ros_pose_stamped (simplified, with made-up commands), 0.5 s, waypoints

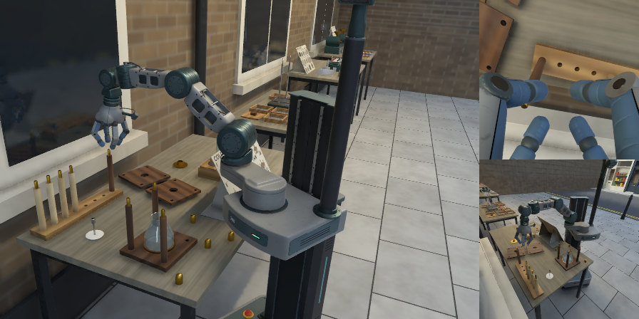R 304 -630 272, 5 -12 -99, 99 -11 6, 40, tips 0 -29 158, 29 0 157, 0 29 157, -29 0 157. Base. Camera 868 791 835, -61 -69 -39, -77 64 6
pose: {position: {x: 0.3041, y: -0.6297, z: 0.2720}, orientation: {x: 0.743, y: 0.666, z: -0.024, w: 0.063}}
gripper: {position: 0.0398}
thumb: {thumb_x: 0.0000, thumb_y: -0.0294, thumb_z: 0.1575}
index: {index_x: 0.0293, index_y: 0.0000, index_z: 0.1572}
middle: {middle_x: 0.0000, middle_y: 0.0295, middle_z: 0.1571}
ring: {ring_x: -0.0290, ring_y: 0.0000, ring_z: 0.1569}
base: {forward: 0.0000, left: 0.0000, turn_left: 0.000}

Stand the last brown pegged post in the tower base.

pose: {position: {x: 0.2862, y: -0.6962, z: 0.2489}, orientation: {x: 0.743, y: 0.660, z: -0.038, w: 0.102}}
index: {index_x: 0.0294, index_y: 0.0000, index_z: 0.1572}
middle: {middle_x: 0.0000, middle_y: 0.0295, middle_z: 0.1570}
ring: {ring_x: -0.0291, ring_y: 0.0000, ring_z: 0.1568}
base: {forward: 0.0002, left: 0.0000, turn_left: 0.000}
